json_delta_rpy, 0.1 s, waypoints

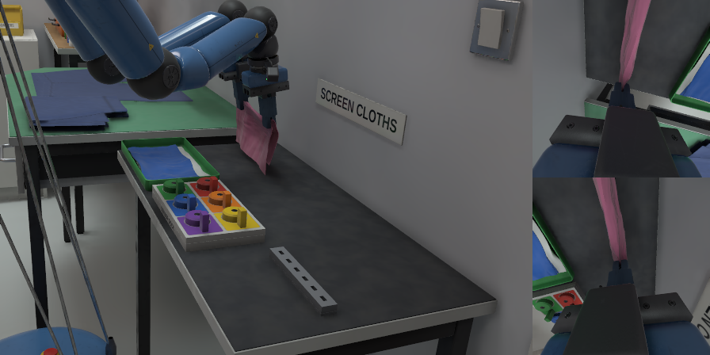R 585 54 127, 17 0 -98, 98 0 17, 2. L 588 232 127, 17 0 -99, -98 1 -17, 2. Base. Camera 31 -1161 472, 39 85 -34, 92 -39 7

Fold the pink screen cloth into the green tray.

{"right": {"position": {"x": -12.0, "y": -1.1, "z": 19.4}, "rotation": {"roll": -0.1, "pitch": -0.5, "yaw": 0.0}, "grip": 0.00}, "left": {"position": {"x": -12.9, "y": 0.2, "z": 18.7}, "rotation": {"roll": 0.0, "pitch": -0.5, "yaw": 0.0}, "grip": 0.00}, "base": {"forward": -0.4, "left": -0.2, "turn_left": 0.0}}
